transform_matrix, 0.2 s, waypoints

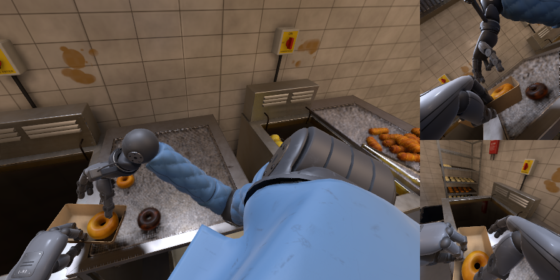R 456 -162 194, 4 44 -90, 100 -7 1, 84, tips 17 -4 124, 28 96 125, 6 98 124, -13 40 67. L 445 -84 135, 28 -44 -85, -49 70 -52, 0, tips 16 -39 124, 24 -53 125, 6 -56 125, -14 -43 56. Camera 75 -74 612, 39 -67 -63, -86 -50 0
right matrix: 0.063 0.997 0.037 0.456 0.896 -0.073 0.439 -0.162 0.440 0.006 -0.898 0.194; gripper: 0.084; thumb: 0.017 -0.004 0.124; index: 0.028 0.096 0.125; middle: 0.006 0.098 0.124; ring: -0.013 0.040 0.067
left matrix: -0.823 -0.494 0.282 0.445 -0.568 0.696 -0.439 -0.084 0.021 -0.522 -0.853 0.135; gripper: 0.000; thumb: 0.016 -0.039 0.124; index: 0.024 -0.053 0.125; middle: 0.006 -0.056 0.125; ring: -0.014 -0.043 0.056

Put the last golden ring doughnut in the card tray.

right matrix: 0.118 0.991 0.063 0.489 0.890 -0.133 0.436 -0.203 0.441 0.004 -0.898 0.197; index: 0.028 0.097 0.124; middle: 0.006 0.097 0.124
left matrix: -0.851 -0.459 0.255 0.448 -0.524 0.715 -0.463 -0.084 0.030 -0.528 -0.849 0.136; thumb: 0.018 -0.050 0.120; index: 0.023 -0.045 0.122; middle: 0.006 -0.052 0.123; ring: -0.013 -0.043 0.056
